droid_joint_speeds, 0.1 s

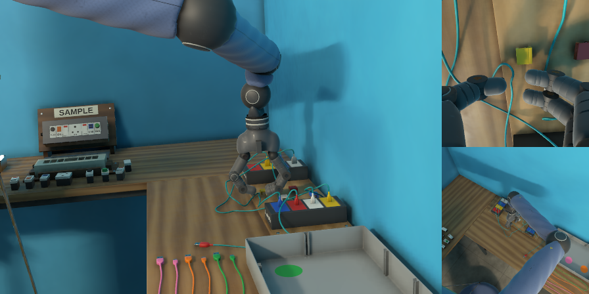R joints 73 21 -97 80 -75 -14 165, 794 -48 30, 0 -1 -100, 96 -28 0, 23, tips 0 -23 159, 15 22 160, -15 22 160. Torso joints 866. Base. Camera 340 -1481 537, 23 94 -24, 97 -25 -6

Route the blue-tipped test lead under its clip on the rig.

[0.04, 0.04, 0.04, 0.09, -0.07, 0.01, 0.05, 0.85, 0.000, 0.000, 0.000, 0.000, 0.000, 0.000, 0.000, 0.000, 0.000, 0.000, 0.000, 0.000, 0.00]
